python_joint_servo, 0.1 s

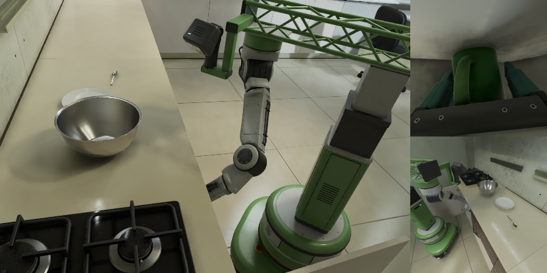R joints -119 61 126 69 -8 19 -50, 565 448 43, 84 21 -50, -24 97 0, 88. Torso joints 301. Camera 48 1075 1083, 32 -74 -60, -88 -46 10
arm.servo_j([-2.073, 1.059, 2.191, 1.201, -0.140, 0.328, -0.875])
arm.gripper.move(0.088)
torso.move(0.301)

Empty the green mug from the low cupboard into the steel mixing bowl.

arm.servo_j([-2.072, 1.057, 2.190, 1.198, -0.140, 0.329, -0.875])
arm.gripper.move(0.048)
